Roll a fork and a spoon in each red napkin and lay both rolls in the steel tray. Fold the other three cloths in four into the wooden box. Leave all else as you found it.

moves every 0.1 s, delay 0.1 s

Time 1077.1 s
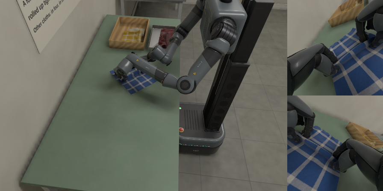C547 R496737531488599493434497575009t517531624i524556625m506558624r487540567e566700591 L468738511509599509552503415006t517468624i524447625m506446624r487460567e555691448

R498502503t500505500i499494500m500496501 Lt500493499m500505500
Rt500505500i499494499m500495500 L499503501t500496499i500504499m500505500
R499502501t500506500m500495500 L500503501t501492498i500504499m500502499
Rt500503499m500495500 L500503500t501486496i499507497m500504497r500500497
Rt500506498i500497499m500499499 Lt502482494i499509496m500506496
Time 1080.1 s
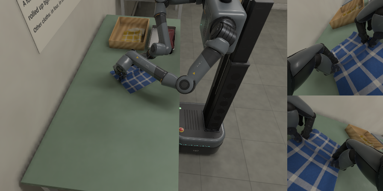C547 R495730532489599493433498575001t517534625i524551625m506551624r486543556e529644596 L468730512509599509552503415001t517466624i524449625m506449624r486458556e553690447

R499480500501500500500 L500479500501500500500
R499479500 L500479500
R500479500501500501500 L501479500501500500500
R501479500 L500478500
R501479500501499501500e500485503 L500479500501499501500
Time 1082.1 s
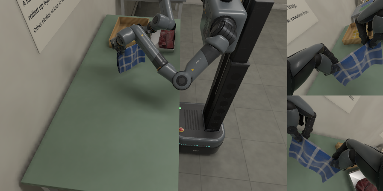C547 R492687540482598500428487568000t517534625i524551625m506551624r486543556e533618609 L466687517502598518559513420000t517466624i524449625m506449624r486458556e546681445

R499493503 L500494502
R500497501
L500500500
hold
hold
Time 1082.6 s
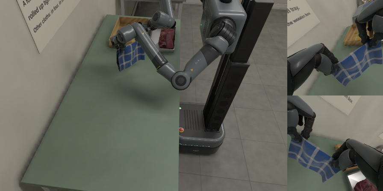C547 R492686541482598500427486567000t517534625i524551625m506551624r486543556e533616609 L466686518502598518560514421000t517466624i524449625m506449624r486458556e545681445

hold
R498499506500498501500 L500499505501499501500
R496498513501496502500 L499498511502497501500
R494497522501494502500 L498496518502495501500
R492496527501493502500 L498495522502494502500
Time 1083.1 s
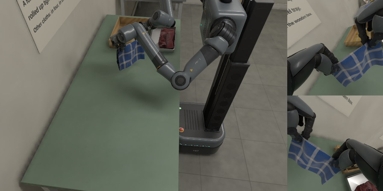C547 R490685546479598500424484563000t517534625i524551625m506551624r486543556e536615615 L466685522500598520563516424000t517466624i524449625m506449624r486458556e545682447

R491496530501492502500 L498496524502493502500
R491496530501492502500e519494529 L498496524502493502500
R490496529502492503500e520494528 L498496523502493503500
R490495529502492503500e522496528 L498496523502493503500
R491496529501493502500e523499527 L498496523502493502500
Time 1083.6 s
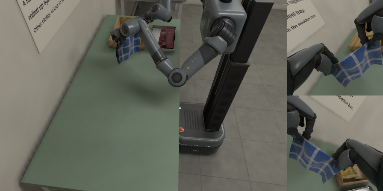C547 R485683560476597500417479552000t517534625i524551625m506551624r486543556e544613628 L464683534494597523571521432000t516466624i524449625m506449625r486458556e543683453

R491496530501493502500e524499526 L498496523502493502500
R491496530502492503500e525500524 L498496524502493502500
R491497529502492503500e525501522 L498496524502493503500
R491498529501493503500e525502520 L497498525502494503500
R491498530501494503500 L496499526502496502500
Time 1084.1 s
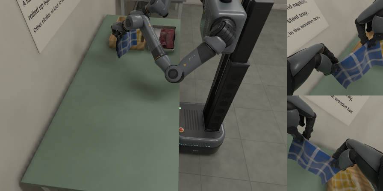C547 R479681578471596498411474538000t517534625i524551625m506551624r486543556e559613644 L462681548486596525578526444000t516466624i524449625m506449625r486458556e540685463

R490499530501495503500 L496499527502496503500
R490500530500495503500 L496500527501496503500
R491500530500495503500 L496501527501497503500
R491500530501494503500 L496500527502497503500
R491500529501494503500 L496500527502496503500
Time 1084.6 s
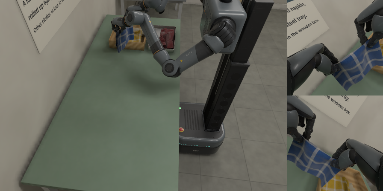C547 R474681592467594497410469529000t517534625i524551625m506551624r486543556e569615650 L460681562481594527580531449000t516466624i524449625m506449625r486458556e538684472

R490499529501495503500 L496499527501496503500
R491500529501495503500 L496500527501496503500e494492516
R491500529501495503500 L496500527502497503500e491488511
R491500530500495503500 L496500527502497503500e490486510
R490499530500494503500 L496500527501496503500e490485512
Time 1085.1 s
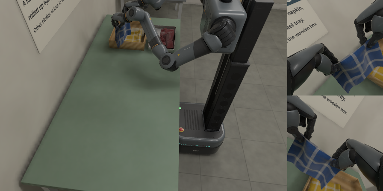C547 R468681610462592495409463518000t517534625i524551625m506551624r486543556e580617655 L457681578473592527582537456000t516466624i524449625m506448625r486458556e534679483

R491500530501494503500 L496500527501496503500e490484514
R491500530501495503500 L496500528502497502500e491484515
R491500529501495503500 L496500527502497502500e493484516
R490499529500495503500 L496500526502496503500e494484518
R490500529500495503500 L496500527502496503500e498487522
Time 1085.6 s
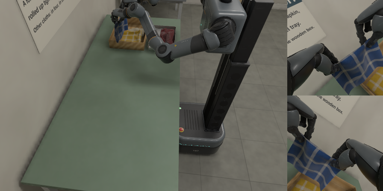C547 R463681626458590492410458508000t517534625i524551625m506551624r486543556e585619657 L454681593467590527583541463000t516466624i524449625m506448625r486458556e529670492

R491502528501495503500 L496502527501497503500
R493505524501495503500 L497505524501498504500
R494507521500496504500 L498506520501498504500
R495507519500497504500 L498507518501498504500
R495507521500497504500 L498508520501499504500e503491517
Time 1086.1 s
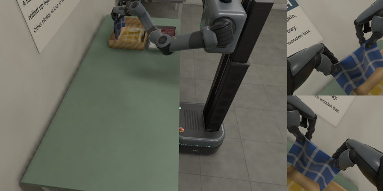C547 R459683638454588490412453501000t517535625i524551625m506551624r486543556e586626658 L452683604461588527582546467000t516466624i524449625m506448625r486458556e531667502

R495507522500497504500 L498508521502499504500e501486517
R496508522500497504500 L498507519502498503500e501484517
R496506518500498503500 L499506516501499503500e502487516
R497504512500499502500 L499503510e502491511
L500501503
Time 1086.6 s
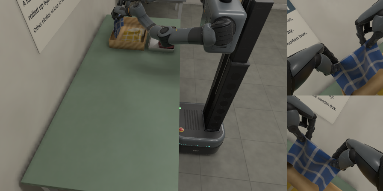C547 R456687649449585487415448496000t517535625i524551625m506551624r486543556e588646659 L451687615455585528580552469000t516466624i524449625m506448625r486458556e532660512

hold
hold
hold
L500500500500499500500
hold
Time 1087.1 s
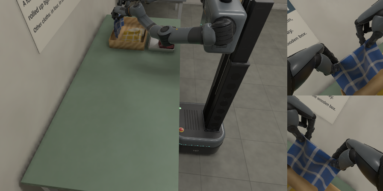C547 R456687649449585487415448496000t517535625i524551625m506551624r486543556e588646659 L451687615455585528580552470000t516466624i524449625m506448625r486458556e533660513

hold
hold
hold
hold
hold
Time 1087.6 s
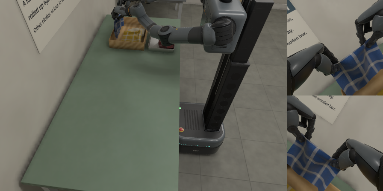C547 R456687649449585487415448496000t517535625i524551625m506551624r486543556e588646659 L451687615455585527580552470000t516466624i524449625m506448625r486458556e533660513

R498502500500499501500 L499502500
R496504501500498501500 L499504500500500501500e499498501
R493508501500498501500 L498507501501499501500e500497502
R491509501500497502500 L497510501501498501500e502498504
R490511502501497502500 L497511501500498502500e503499506
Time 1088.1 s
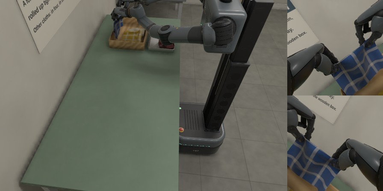C547 R453690649447584485416446493000t517535625i524551625m506551624r486543556e585653658 L450690615453584527580554472000t516466624i524449625m506448625r486458556e533659514

R490511502501497501500 L497510501500499502500e503499506
R490510501500497502500 L497510501500499502500e505500507
R491510500500497502500 L497511500501498501500e506500507
R493511500500498501500 L498512500501498501500e506501507
R495511500500498501500 L500512500e505502506
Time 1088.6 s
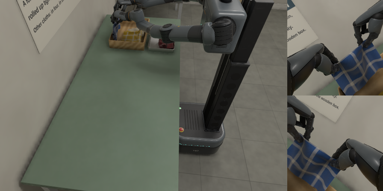C547 R448696650446582483418444488000t517535625i524551625m506551624r486543556e579661653 L448696615450582527579556474000t516466624i524449625m506448625r486458556e535659518

R499512500 L502512500500499500500e504502505
R502511500500499500500 L503511500500499500500e503502503
R506508499 L505509499e499501499
R510506498500501499500 L507507499499500499500e497499494
R513504498500502498500 L509505498e494499492
